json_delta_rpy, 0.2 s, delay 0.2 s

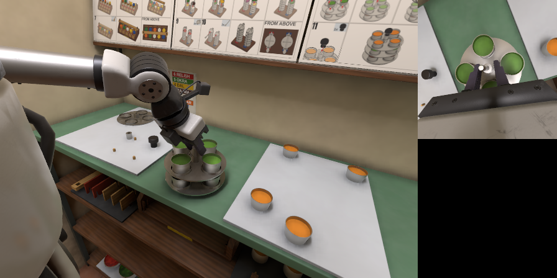R 647 114 102, 53 -10 -84, -18 -98 0, 29. Camera 274 -114 364, 78 40 -48, 48 -88 5

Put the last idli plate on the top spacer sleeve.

{"arm": {"position": {"x": -14.0, "y": 7.2, "z": 15.0}}}
